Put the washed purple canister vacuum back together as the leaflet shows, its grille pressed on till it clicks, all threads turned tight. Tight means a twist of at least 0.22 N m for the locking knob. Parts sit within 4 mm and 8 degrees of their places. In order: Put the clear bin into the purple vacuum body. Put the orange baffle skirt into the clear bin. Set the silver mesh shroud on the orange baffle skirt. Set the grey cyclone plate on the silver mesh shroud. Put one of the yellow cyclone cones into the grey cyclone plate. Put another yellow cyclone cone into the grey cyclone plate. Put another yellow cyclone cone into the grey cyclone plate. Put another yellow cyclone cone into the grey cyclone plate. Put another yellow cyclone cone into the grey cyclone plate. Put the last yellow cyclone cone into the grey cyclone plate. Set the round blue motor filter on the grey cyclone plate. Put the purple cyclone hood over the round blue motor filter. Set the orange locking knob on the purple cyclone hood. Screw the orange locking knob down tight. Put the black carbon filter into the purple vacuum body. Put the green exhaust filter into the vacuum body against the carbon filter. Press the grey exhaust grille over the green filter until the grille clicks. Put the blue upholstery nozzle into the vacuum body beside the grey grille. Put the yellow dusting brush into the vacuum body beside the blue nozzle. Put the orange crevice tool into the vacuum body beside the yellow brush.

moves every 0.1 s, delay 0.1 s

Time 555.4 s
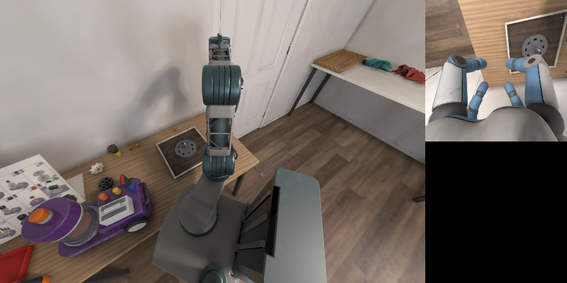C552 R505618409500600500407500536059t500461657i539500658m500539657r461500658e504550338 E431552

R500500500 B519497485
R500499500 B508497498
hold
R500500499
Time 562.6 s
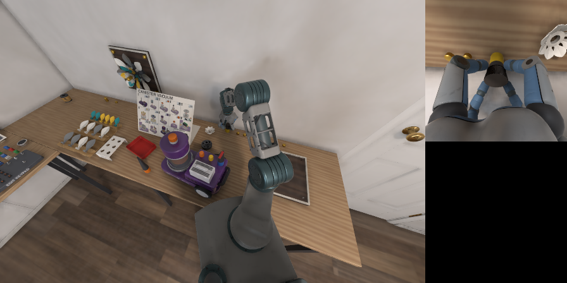C552 R527679432512595528453481586050t500466657i533500658m500535657r466500658e533572360 E488552

Rt500504500i495500500m500496500r505500500
Rt500504500i495500500m500496500r505500500
Rt500504501i500500499m500496501r500500499
Rt500499500i498500499m500499500r502500499
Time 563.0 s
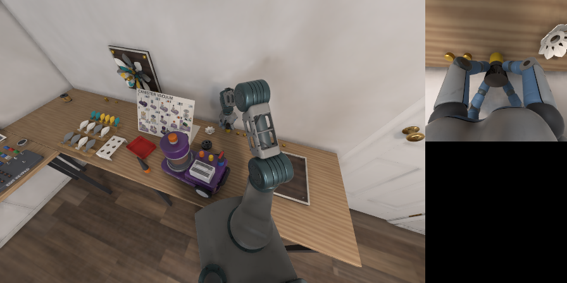C552 R527679432512595528453481586042t500470658i531500658m500531658r469500658e533572360 E488552

Rt500504498i491500497m500493497r509500497
Rt500508496i484500494m500486494r517500494
Rt500512495i480500492m500482492r520500492
R500496499
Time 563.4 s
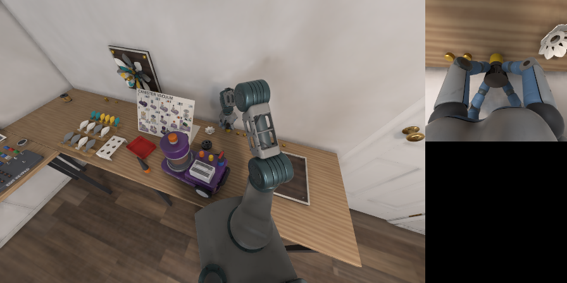C552 R527679432512595528453481586039t500471657i529500657m500529657r471500657e533572360 E488552

R499490497m500484493
R496482489500501500500
R491475477500503500500
R487469466500508500500
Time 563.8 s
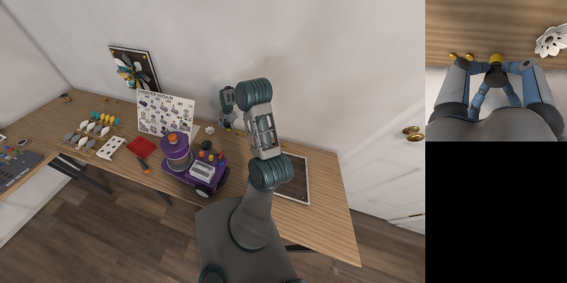C552 R525673427513595528455480587038t500472657i529500657m500529657r471500657e533567354 E488552

R484465459499516500500
R482464457499523501500
R482465458498529501500
R484467459498533501500
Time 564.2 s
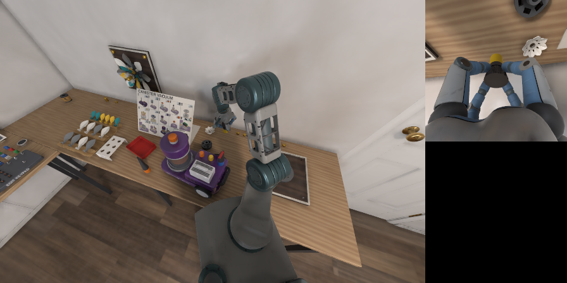C552 R519658410519596523483480597038t500472657i529500657m500529657r471500657e530557341 E488552

R484469461498535501500
R484470461498535501500
R485472461498534501500
R485476462498534501500
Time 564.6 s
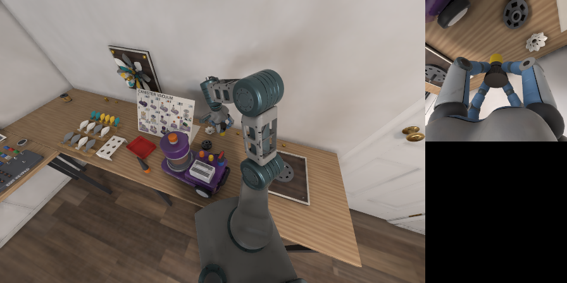C552 R512645393525596510531482593038t500472657i529500657m500529657r471500657e528552331 E488552

R485481462498535502500
R485486461499535501500e503496488
R485489461499534500500
R484492458499533500500
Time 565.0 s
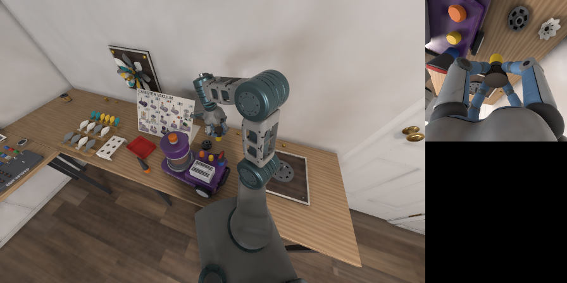C552 R506639376525597497572484567038t500472657i529500657m500529657r471500657e529550325 E488552

R481494454499530500500
R482496454499523500500
R485497458499514500500
R489501469499507500500
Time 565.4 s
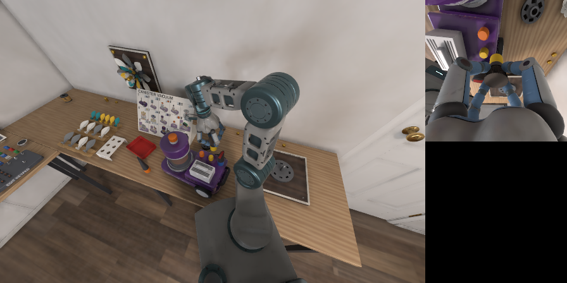C552 R499637358522597489590483540038t500472657i529500657m500529657r471500657e532548318 E488552

R493506482
R496508493
R499506499499500501500
hold
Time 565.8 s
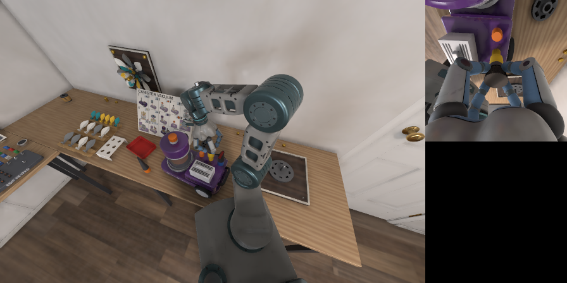C552 R497639353522597488591484538038t500472657i529500657m500529657r471500657e532548316 E488552

hold
hold
R500505499
R500511499
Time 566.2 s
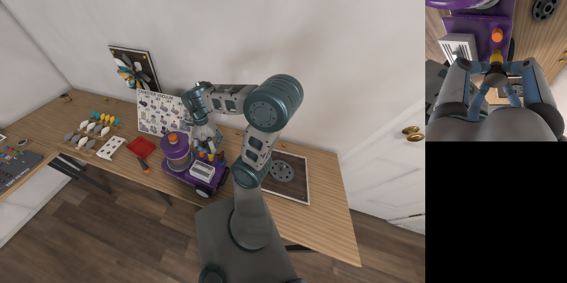C552 R497640353522597488591484538038t500472657i529500657m500529657r471500657e532548316 E488552

R500516499
R500516500
R500514500
R500511500
